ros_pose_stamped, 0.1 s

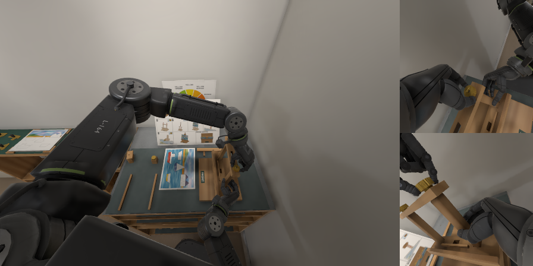R 406 -21 154, 91 33 -24, 28 -94 -20, 15, tips 12 24 104, 17 51 105, 3 52 105, -9 52 103, -23 48 92. L 417 -38 261, -6 19 -98, 28 94 17, 10, tips 13 -24 104, 12 -56 106, 6 -38 53, -8 -35 48, -18 -35 43. Base. Head 17 46. Camera 130 23 721, 66 20 -72, 29 -96 0
right_pose: {position: {x: 0.4057, y: -0.0210, z: 0.1540}, orientation: {x: -0.786, y: -0.054, z: -0.593, w: 0.168}}
right_gripper: {position: 0.0148}
right_thumb: {thumb_x: 0.0122, thumb_y: 0.0242, thumb_z: 0.1042}
right_index: {index_x: 0.0175, index_y: 0.0512, index_z: 0.1054}
right_middle: {middle_x: 0.0032, middle_y: 0.0520, middle_z: 0.1049}
right_ring: {ring_x: -0.0092, ring_y: 0.0525, ring_z: 0.1025}
right_little: {little_x: -0.0231, little_y: 0.0482, little_z: 0.0921}
left_pose: {position: {x: 0.4174, y: -0.0385, z: 0.2609}, orientation: {x: -0.138, y: -0.985, z: -0.092, w: 0.043}}
left_gripper: {position: 0.0099}
left_thumb: {thumb_x: 0.0132, thumb_y: -0.0241, thumb_z: 0.1043}
left_index: {index_x: 0.0123, index_y: -0.0557, index_z: 0.1056}
left_middle: {middle_x: 0.0057, middle_y: -0.0376, middle_z: 0.0527}
left_ring: {ring_x: -0.0081, ring_y: -0.0351, ring_z: 0.0477}
left_little: {little_x: -0.0182, little_y: -0.0347, little_z: 0.0431}
base: {forward: 0.0000, left: 0.0000, turn_left: 0.000}
head: {pan: 0.290, tilt: 0.807}

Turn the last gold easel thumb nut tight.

right_pose: {position: {x: 0.4058, y: -0.0211, z: 0.1540}, orientation: {x: -0.786, y: -0.054, z: -0.593, w: 0.168}}
right_gripper: {position: 0.0001}
right_thumb: {thumb_x: 0.0149, thumb_y: 0.0458, thumb_z: 0.0968}
right_index: {index_x: 0.0169, index_y: 0.0377, index_z: 0.1004}
right_middle: {middle_x: 0.0036, middle_y: 0.0465, middle_z: 0.1029}
right_ring: {ring_x: -0.0093, ring_y: 0.0501, ring_z: 0.1019}
right_little: {little_x: -0.0232, little_y: 0.0481, little_z: 0.0922}
left_pose: {position: {x: 0.4168, y: -0.0391, z: 0.2613}, orientation: {x: -0.291, y: -0.952, z: -0.081, w: 0.056}}
left_gripper: {position: 0.0000}
left_thumb: {thumb_x: 0.0146, thumb_y: -0.0439, thumb_z: 0.0973}
left_index: {index_x: 0.0158, index_y: -0.0333, index_z: 0.0977}
left_ring: {ring_x: -0.0091, ring_y: -0.0359, ring_z: 0.0468}
left_little: {little_x: -0.0178, little_y: -0.0343, little_z: 0.0432}
